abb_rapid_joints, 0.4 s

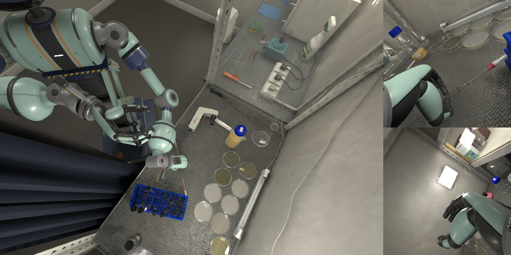R joints 111 -2 -90 82 -140 32 -7, 542 318 530, 0 100 0, 97 0 -23, 40, tips 15 19 125, 24 74 125, 6 74 125, -10 41 66. L joints 40 30 -34 77 7 -111 104, 583 391 5, 0 -1 -100, 2 -100 1, 0, tips 18 -36 106, 19 -56 107, 6 -44 64, -10 -42 58. Torso joints 409. Camera 751 368 945, -37 13 -92, 22 97 5
T_ROB_R: MoveAbsJ [111.2,-1.9,-89.7,82.2,-140.4,32.4,-7.1], vmax, fine, tool0;
T_ROB_R: g_MoveTo 39.6;
T_ROB_R: Set_thumb [15.1,19.3,124.6];
T_ROB_R: Set_index [23.6,73.9,125.4];
T_ROB_R: Set_middle [6.0,73.9,125.3];
T_ROB_R: Set_ring [-10.1,40.6,66.3];
T_ROB_L: MoveAbsJ [40.0,29.8,-34.3,77.3,7.2,-110.7,103.6], vmax, fine, tool0;
T_ROB_L: g_MoveTo 0.0;
T_ROB_L: Set_thumb [17.6,-35.6,105.9];
T_ROB_L: Set_index [18.7,-55.6,107.3];
T_ROB_L: Set_middle [6.3,-44.5,64.4];
T_ROB_L: Set_ring [-9.9,-41.6,58.1];
Set_torso [408.9];

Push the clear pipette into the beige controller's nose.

T_ROB_R: g_MoveTo 39.8;
T_ROB_R: Set_thumb [15.2,19.2,124.6];
T_ROB_R: Set_index [23.5,74.0,125.4];
T_ROB_R: Set_middle [6.0,74.1,125.3];
T_ROB_R: Set_ring [-10.0,40.6,66.3];
T_ROB_L: MoveAbsJ [38.4,33.0,-32.2,84.4,8.5,-115.2,102.6], vmax, fine, tool0;
T_ROB_L: g_MoveTo 0.5;
T_ROB_L: Set_thumb [18.3,-38.0,104.6];
T_ROB_L: Set_index [19.6,-53.8,105.8];
T_ROB_L: Set_middle [6.3,-44.0,64.8];
T_ROB_L: Set_ring [-9.9,-41.3,58.6];
